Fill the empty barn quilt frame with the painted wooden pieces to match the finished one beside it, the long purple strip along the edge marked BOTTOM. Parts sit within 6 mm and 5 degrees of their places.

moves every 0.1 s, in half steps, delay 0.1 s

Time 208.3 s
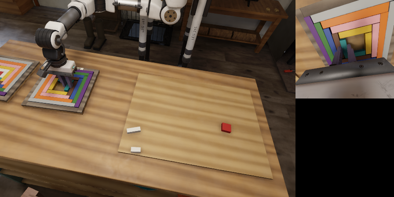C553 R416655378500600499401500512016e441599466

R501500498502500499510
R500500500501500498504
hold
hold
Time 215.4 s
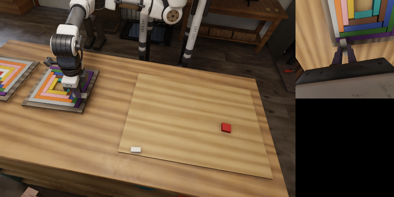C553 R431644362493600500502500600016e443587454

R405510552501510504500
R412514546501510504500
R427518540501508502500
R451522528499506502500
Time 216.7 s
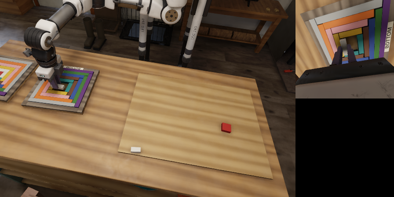C553 R406651375490599502511500599016e442590460

R502506499
R502506499
R504506499
R504508499
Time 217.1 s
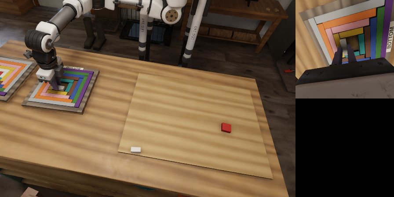C553 R406652374490599502511500599016e442591460

R502510499500500494500
R501512498499500489506
R498510499497500487500
R496508501497500487500
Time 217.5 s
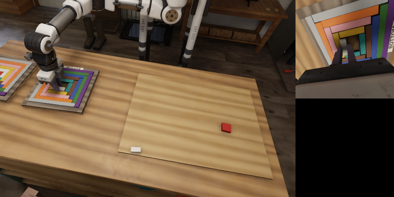C553 R407654374495600501511499599016e442593459

R496504499
R499502498501500498510
R500500500500500500504
hold
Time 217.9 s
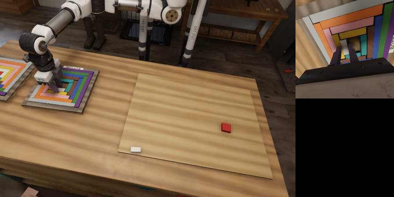C553 R406655374499600500511500599026e442594458

hold
hold
hold
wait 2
R502486499
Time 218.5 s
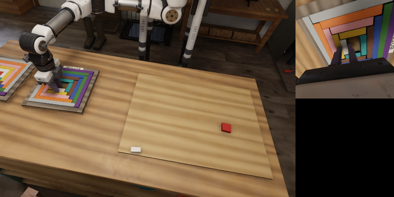C553 R406655374500600500511500599020e442595458

R508470494500500500510
R529458479500498500500
R550460462
R571468447
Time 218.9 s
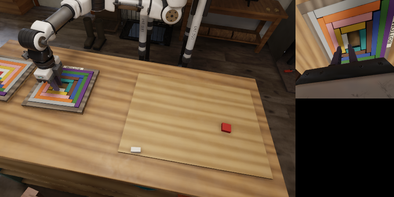C553 R412648370500600500511500599026e442591456

R584478438500498500500e507492458
R588486435
R588492435500498500500
R588496435500496500500
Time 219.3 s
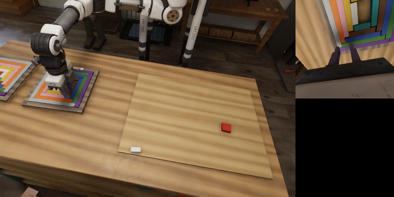C553 R430645357499600500509500600030e444589447

R591500434
R589502433501498498500
R589502433
R588502435500498500500
